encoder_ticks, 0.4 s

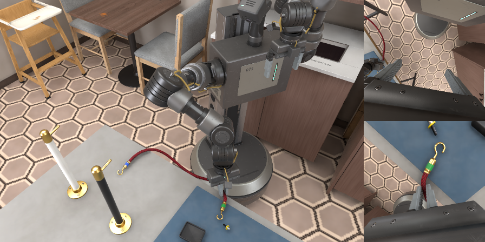R joints -47 139 34 115 -51 9 -23, 513 -361 21, 18 0 -98, -3 -100 0, 11. L joints 165 -6 -106 88 -60 75 -165, 312 -53 359, 0 0 -100, 0 100 0, 110. Torso joints 544. Camera 980 -665 969, -66 22 -72, 35 94 -4
1518,3627,2435,3361,1468,2151,1785,11,3925,1981,844,3048,1368,2902,171,110,544

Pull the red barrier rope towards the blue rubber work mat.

1598,3623,2436,3369,1447,2194,1747,0,3778,2057,986,3139,1353,2673,460,70,544
